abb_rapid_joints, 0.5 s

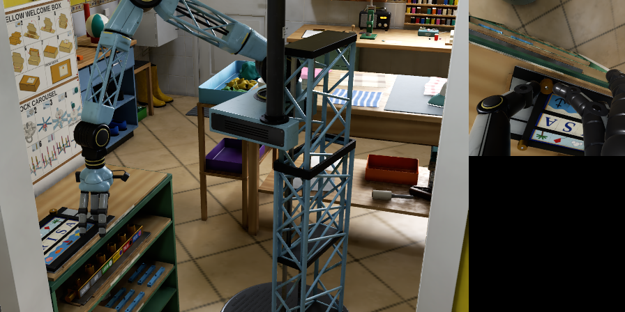R joints -45 54 21 106 -40 27 -29, 364 560 54, 0 0 -100, -55 83 0, 19, tips 0 -22 176, 30 101 173, 0 20 178, -30 100 173. Torso joints 686. Base. Camera -978 1643 978, 55 -74 -40, -80 -59 -1
MoveAbsJ [-44.9,54.4,21.3,105.7,-40.3,27.3,-29.0], vmax, fine, tool0;
g_MoveTo 18.7;
Set_thumb [0.0,-22.2,175.6];
Set_index [30.3,100.8,173.4];
Set_middle [0.0,19.9,178.2];
Set_ring [-30.3,99.9,173.4];
Set_torso [686.5];
Set_base [0.0,0.0,0.0];

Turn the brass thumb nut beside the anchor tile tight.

MoveAbsJ [-55.2,52.2,8.0,105.6,-16.5,23.1,16.5], vmax, fine, tool0;
g_MoveTo 4.1;
Set_thumb [0.0,-17.5,174.6];
Set_index [30.3,100.9,173.4];
Set_middle [0.0,11.9,176.1];
Set_ring [-30.3,99.9,173.3];
